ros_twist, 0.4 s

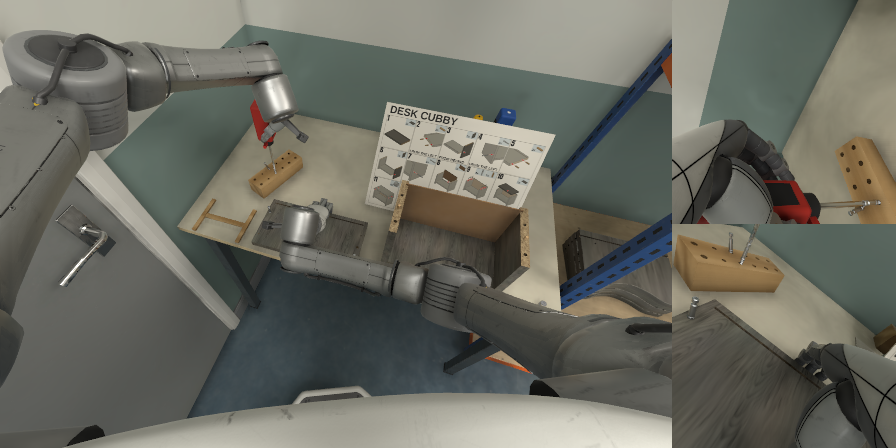R 609 18 806, -3 1 -100, 94 -35 -3, 104, tips 6 -37 116, 25 137 117, 7 136 118, -11 136 116. L 820 114 1009, 19 51 -84, -92 39 3, 36, tips 14 -24 134, 24 -76 136, 7 -75 135, -10 -73 131. Base. Head -5 56. Camera 128 -6 1572, 55 -5 -83, -9 -100 0

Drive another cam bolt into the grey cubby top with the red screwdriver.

right_twist: {linear: {x: 0.000, y: 0.000, z: 0.000}, angular: {x: 0.00, y: 0.00, z: 0.00}}
right_gripper: {position: 0.104}
right_thumb: {thumb_x: 0.000, thumb_y: 0.000, thumb_z: 0.000}
right_index: {index_x: 0.000, index_y: 0.000, index_z: 0.000}
right_middle: {middle_x: -0.002, middle_y: 0.001, middle_z: 0.001}
right_ring: {ring_x: 0.000, ring_y: 0.000, ring_z: 0.000}
left_twist: {linear: {x: 0.001, y: 0.000, z: 0.038}, angular: {x: 0.00, y: 0.00, z: 0.00}}
left_gripper: {position: 0.020}
left_thumb: {thumb_x: 0.000, thumb_y: 0.000, thumb_z: 0.000}
left_index: {index_x: 0.000, index_y: 0.000, index_z: 0.000}
left_middle: {middle_x: 0.000, middle_y: 0.000, middle_z: 0.000}
left_ring: {ring_x: 0.000, ring_y: 0.000, ring_z: 0.000}
cmd_vel: {linear: {x: 0.000, y: 0.000}, angular: {z: 0.000}}
head: {pan: 0.00, tilt: 0.00}
